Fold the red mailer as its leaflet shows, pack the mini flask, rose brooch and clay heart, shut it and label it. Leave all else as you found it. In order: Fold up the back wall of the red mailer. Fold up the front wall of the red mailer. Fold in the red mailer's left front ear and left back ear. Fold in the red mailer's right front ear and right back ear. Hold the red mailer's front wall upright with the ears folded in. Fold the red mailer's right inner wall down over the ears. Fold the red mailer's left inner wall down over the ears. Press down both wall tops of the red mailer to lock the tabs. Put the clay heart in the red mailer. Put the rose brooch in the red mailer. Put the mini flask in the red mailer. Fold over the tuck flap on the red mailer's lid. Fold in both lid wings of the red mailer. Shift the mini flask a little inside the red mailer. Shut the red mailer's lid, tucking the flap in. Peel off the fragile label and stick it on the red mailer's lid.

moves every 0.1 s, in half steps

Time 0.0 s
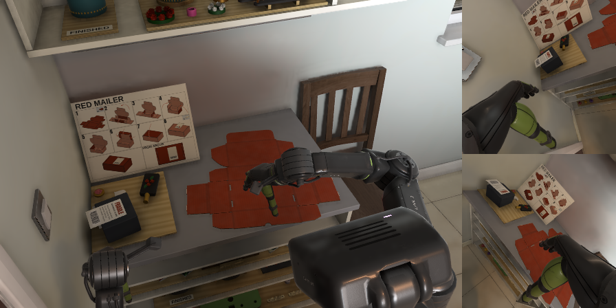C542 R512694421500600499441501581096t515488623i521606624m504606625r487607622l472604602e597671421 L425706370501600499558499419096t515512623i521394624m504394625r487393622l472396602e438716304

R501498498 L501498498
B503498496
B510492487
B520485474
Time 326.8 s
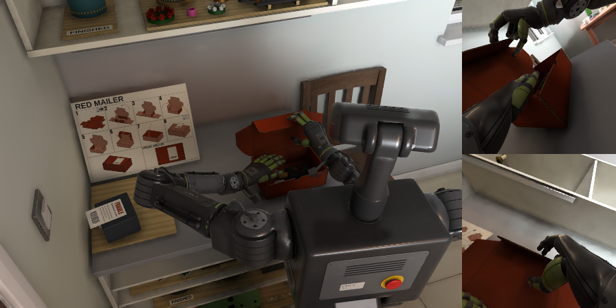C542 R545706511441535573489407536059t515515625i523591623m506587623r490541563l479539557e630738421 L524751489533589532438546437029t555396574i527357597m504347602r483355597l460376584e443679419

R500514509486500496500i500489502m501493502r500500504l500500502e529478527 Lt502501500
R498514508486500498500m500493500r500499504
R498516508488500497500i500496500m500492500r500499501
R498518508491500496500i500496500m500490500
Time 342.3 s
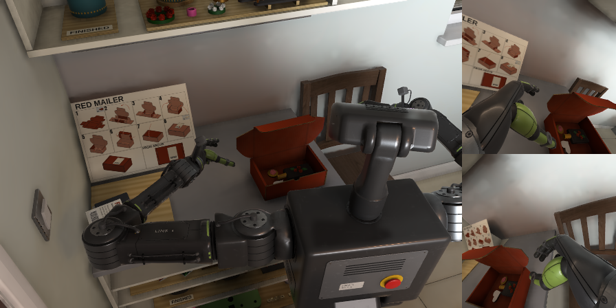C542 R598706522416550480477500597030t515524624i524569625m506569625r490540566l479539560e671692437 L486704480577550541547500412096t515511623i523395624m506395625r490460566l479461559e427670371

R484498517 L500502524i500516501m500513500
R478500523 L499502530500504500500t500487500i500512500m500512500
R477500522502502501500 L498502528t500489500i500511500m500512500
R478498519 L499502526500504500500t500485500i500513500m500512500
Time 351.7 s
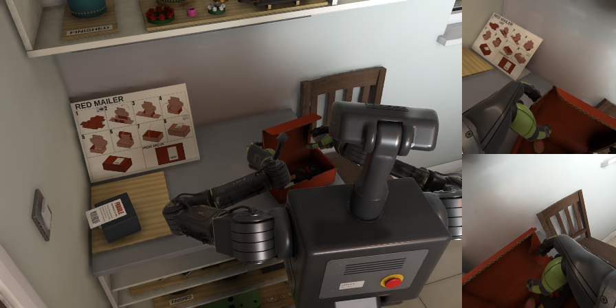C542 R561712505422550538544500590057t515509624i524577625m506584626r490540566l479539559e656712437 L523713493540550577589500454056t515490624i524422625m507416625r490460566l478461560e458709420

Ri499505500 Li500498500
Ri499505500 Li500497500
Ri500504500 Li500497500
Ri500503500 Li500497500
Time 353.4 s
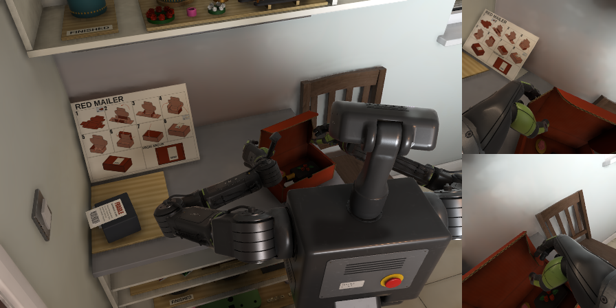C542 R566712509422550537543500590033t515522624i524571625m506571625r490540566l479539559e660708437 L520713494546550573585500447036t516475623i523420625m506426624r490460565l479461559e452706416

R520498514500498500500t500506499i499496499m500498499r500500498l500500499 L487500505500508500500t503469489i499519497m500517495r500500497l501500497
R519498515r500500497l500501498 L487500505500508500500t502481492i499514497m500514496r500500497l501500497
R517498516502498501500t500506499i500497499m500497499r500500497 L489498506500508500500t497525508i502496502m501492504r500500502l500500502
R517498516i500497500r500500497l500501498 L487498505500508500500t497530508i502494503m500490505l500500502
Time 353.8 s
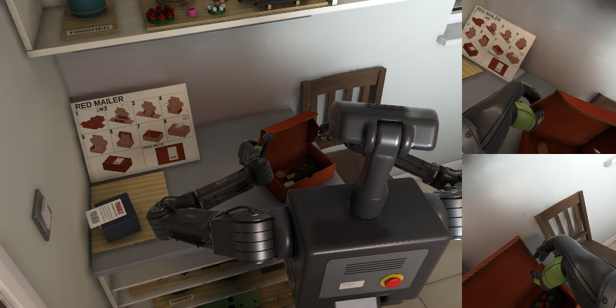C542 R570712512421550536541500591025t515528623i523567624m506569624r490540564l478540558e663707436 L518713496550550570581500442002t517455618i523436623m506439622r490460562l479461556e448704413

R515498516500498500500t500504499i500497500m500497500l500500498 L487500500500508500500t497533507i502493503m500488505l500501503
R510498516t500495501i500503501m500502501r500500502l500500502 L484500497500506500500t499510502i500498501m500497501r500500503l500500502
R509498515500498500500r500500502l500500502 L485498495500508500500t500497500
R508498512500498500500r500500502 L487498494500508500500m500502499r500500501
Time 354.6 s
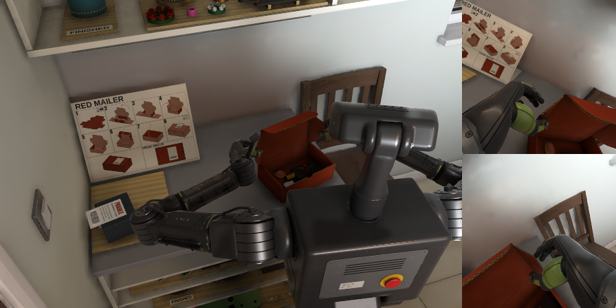C542 R574713519420550534539500592030t515524624i523569625m506570625r490540566l479540559e664704436 L512714495558550564574500433031t515476625i524430626m506430626r490460566l479461559e440698405

L493498497
L499498497502502501500
Lt500499500
L499498497500500500500
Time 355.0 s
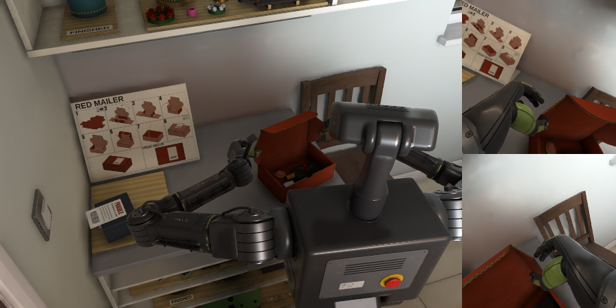C542 R574713519420550534539500592030t515524624i523569625m506570625r490540566l479539560e664704436 L511713495559550563573500431031t515476625i524430626m506430626r490460566l479461559e439697403

hold
R498498499t500504500i500495500m500496500 L501498498500498500500t500494500i500507500m500506500
R496498500500498500500 L506498496500494500500t500493500
R494498504t500504500i500495500m500496500 L510500493500488500500i500507500m500506500
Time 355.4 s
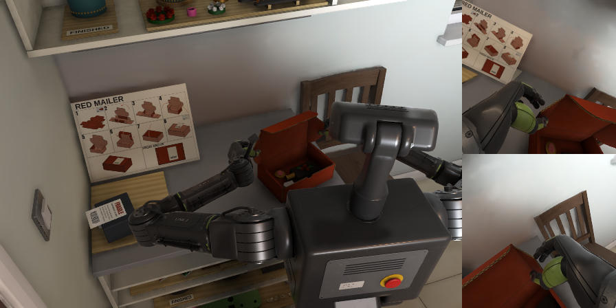C542 R573713520420550533538500592023t515527624i523565625m506566625r490540566l479539560e664704437 L511714494557550565575500434021t515471625i524436626m506435626r490460566l479461559e439697404

R493498506t500504500i500495500m500496500 L510500492500486500500t500494500i500507500m500506500
R493498506t500504500i500495500m500496500 L510498492500486500500t500494500i500507500m500506500
R491498505i500495500m500496500 L510498492500486500500t500494500i500507500m500506500
R491498505t499504500i500495500m500496500 L513498491500486500500t500494499i500507499m500506499
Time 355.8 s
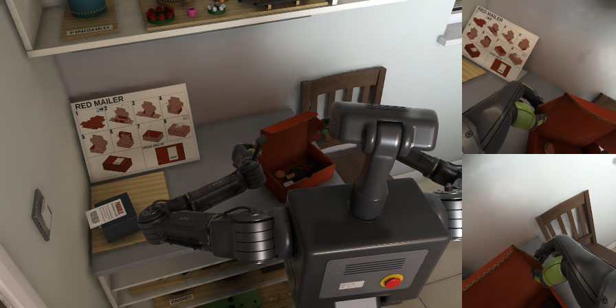C542 R571713521420550533538500592014t516531624i524560626m506562625r490540566l479539560e662704438 L513714493550551570582500442007t515465625i524444626m506442626r490460566l479461559e444702408

R493498506t499504500i500495500m500496500 L512498492500486500500t500494499i500507499m500506499
R494498504t500504500i500494500m500496500 L510498493500488500500t500494500m500505500
Rt500504500i500494500m500496500 L505498494t500500499i499501500m500504501
Rt500504500i500500499m500496500 Lt501492497i498506498m500502499r500500499
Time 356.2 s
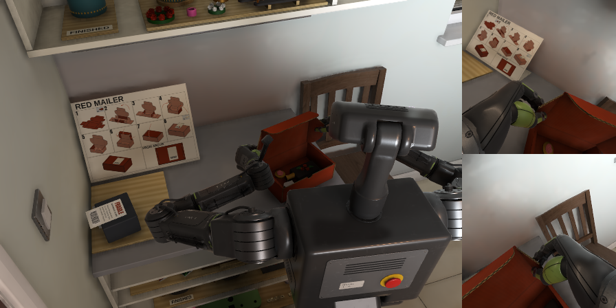C542 R570713523420550533538500592005t515535624i524554626m506557625r490540566l479539560e661705439 L515714492545551574585500448001t515463625i524446626m506448626r490460566l479461559e448705412

Rt500501500m500496500 L501498498t502478490i496513494m499508494r500500497l500499498
Rt500499500i500502499m500496500 Lt504466483i496518491m499512491l501500497
R501498494500504500500m500496500 L502496501502498501500t504466482i495519491m499513492r500500497l501500497
R502496490500508500500t501509497i499496499m500498498l500500499 L503496503r500500497l501499498
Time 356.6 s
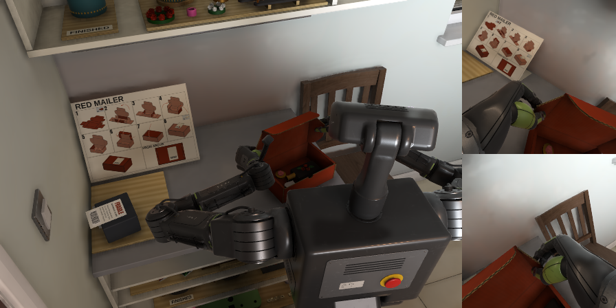C542 R570713522420550534539500592004t515535625i524556625m506553625r490540566l479539560e660705439 L515714492544551574586500449000t515460624i520448625m507448624r490460563l479461557e448705412

R501498487500510500500t502523491i498489496m500492495r500500497l501500497e496506498 L502498505500498500500r500500497l501500498
R500498485500512500500t504531486i497485494m499488492e494508499 L503496508501496498500r500500497l500500498
R498498481500514500500t504530485i496483492m499485491r500500497e489514499 L504496511501496498500i494517492r500500497l500500498
R496498480500516500500t504530484i496482492m499484490r500500497l501500497e485516500 L504496511500496500500
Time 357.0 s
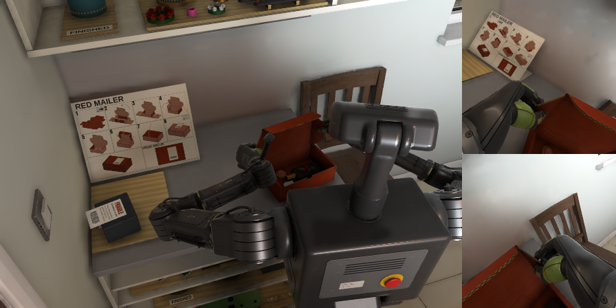C542 R571713520425550543550500587000t515541623i522556625m504553624r490540563l479539557e659707438 L515714494542550575588500452000t516460623i523447626m503449624r490460559l479460554e450706414

R495498478500518500500m501485491 L505494513500494500500i494518491r500499497l500499498
R493498477502518501500t503529485r500500497 L507496514500494500500
R491496476502516501500r500500497l500500498 L507498514500496500500
R489496475500516500500 L509498513502496501500t502468483i495520490r499499499l500499499
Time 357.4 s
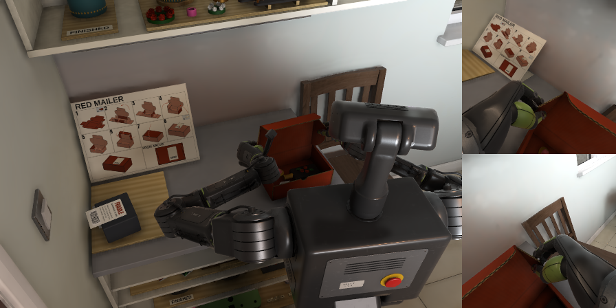C542 R572713516432550554562500578000t518541623i528555625m507553624r490540559l479539554e655711438 L515714498538551578590500456000t516460624i525447626m503450623r490459557l479459552e453707417

R489496475500516500500 L511498514503496499500
R487498476501514503500r500501498l500501498 L514498513501496498500e517500521
R486498478501512503500 L514496513500498500500t501468483m502511494r500498499l500499499
R488498479500512500500 L515498511500498500500
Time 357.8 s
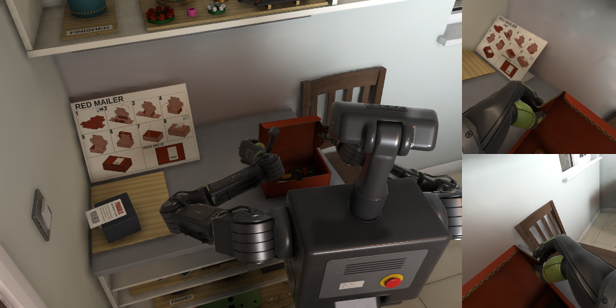C542 R572713513440550563572500569000t518541623i528555625m507553624r491541557l479540552e650715439 L516713501534550580592501461000t516460624i523446626m503449623r490458556l478458551e456707421

R485496480500510500500i492482491r499501499l500501499e476506509 L514498509
R486496483502508501500 L515498507501500498500
R486496487502504501500 L515498507
R485498489500500500500i492481491r500501499l500501499 L514498504498502499500
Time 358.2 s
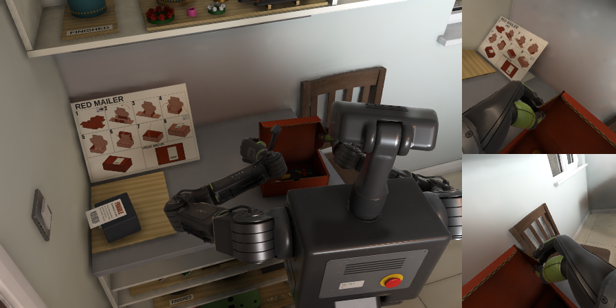C542 R571713510446550568578500562000t518541623i528555625m507553624r490541557l478541551e645717440 L516714503531550581593501464000t516460624i523446626m503449623r490457556l478458551e459708422

hold
R487496494502496501500 L512498499501504498500t500468483i496522489
L512498499
hold
Rt500529485i502483492r500501500 Lt499477490i497516493m502509495
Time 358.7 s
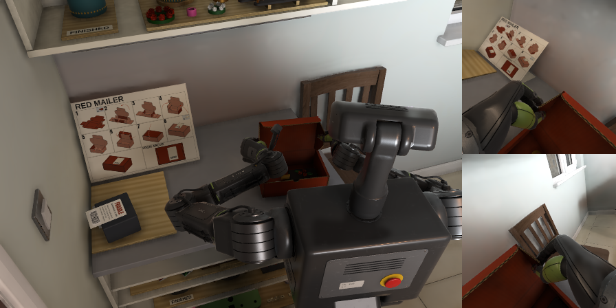C542 R571713510447550568579499562000t517541623i517554624m506554624r490542556l478542550e644717440 L516714503531551581593500464000t515460624i522446626m503449623r490457556l478458551e459708423

L512498497t500493498i500505499m501502499
L515498496t500501500i501499500m500499500
L515498496t501503500i501497500m499497500
Rt499529485i503482492 L515498496t500505500i500495499m499495500
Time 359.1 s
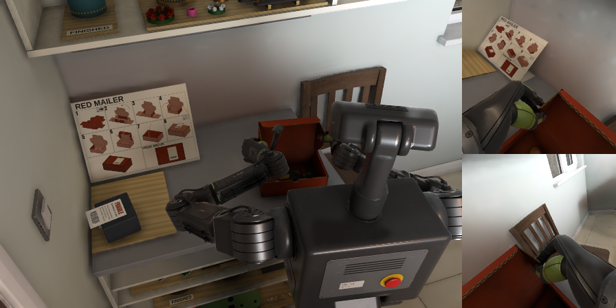C542 R570713510447550568578499562000t517541623i517554624m506553624r490543556l478542550e644717440 L518713503532550580593500463004t516463624i523441627m502446624r490457556l478458551e460708423

L516498494t499518500i501482499m500484500r500501502l500500503
L514498493t499530499i500478497m501476500r500502506l500501504
L516498494t499522500i500479496m501478501r500501505l501503506
R499498497499498502500t499529485 L518498495t500511500i500483495m504483500r500503504l501502503
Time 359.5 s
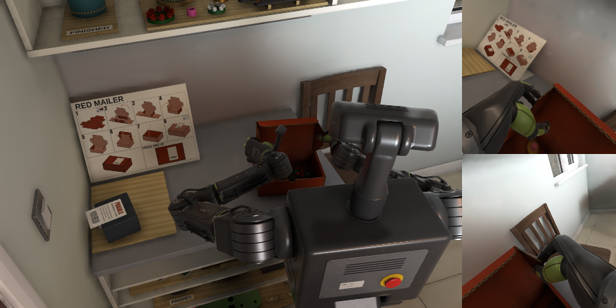C542 R570713510446550568578499563000t515541623i517553624m506553624r490543556l478542550e644717440 L521713502533550580593500462051t515487624i523418625m502424625r490459561l478459555e462709424

L518498495i501489497m504489500r500502504
Rt498529485i503482491 L518498495i501498500m505493500l500500502
L518498495i501507503m504498500
L520498496i500510503m503502500r500499501
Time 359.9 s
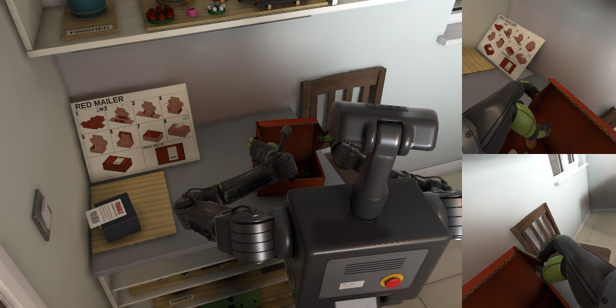C542 R570713510445550567578500563000t515541623i519554624m506553624r490543556l478542550e644717440 L524713501532550580593500463064t515489624i524408623m508411625r490461564l478460558e465710426

Ri501483492 L520500496i500512503m501504500r500499501l500500501e513498510
L521500497i500512502m498505501r500499501
L521498498i500512501m498504501
Rt498529485i502481490 L520498500i500510500m498503500r500500501l501501501
